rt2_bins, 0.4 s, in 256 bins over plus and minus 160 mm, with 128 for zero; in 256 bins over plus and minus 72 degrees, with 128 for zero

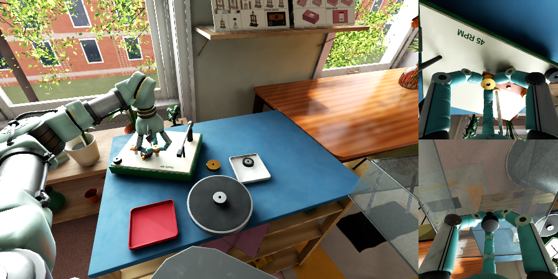R 398 -333 302, 0 0 -100, 0 100 0, 15, tips 0 -13 144, 14 10 144, -13 10 145. L 496 427 79, 0 0 -100, -93 36 0, 24, tips 0 20 132, 17 -10 132, -18 -10 133. Base. Head 24 38. Camera 105 35 532, 72 32 -62, 41 -91 0

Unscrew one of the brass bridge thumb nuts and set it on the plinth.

0 128 128 128 128 128 128 181 128 128 128 128 128 128 128 128 128 129 128 127 128 128 45 205 128 128 128 129 127 128 128 128 128 128 128 128 128 128
